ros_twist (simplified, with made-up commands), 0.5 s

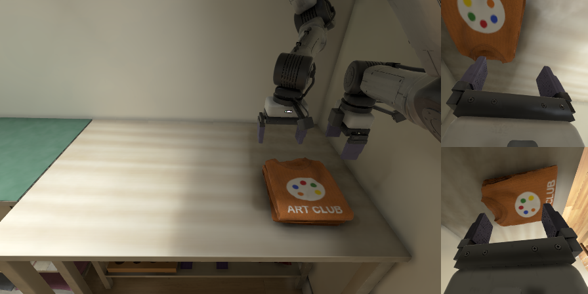R 349 18 974, 0 1 -100, 6 -100 -1, 94. L 188 25 979, 0 0 -100, -100 -7 0, 94. Base. Camera 56 -512 1308, -4 82 -57, 100 7 3

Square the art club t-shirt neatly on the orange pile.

finished: true
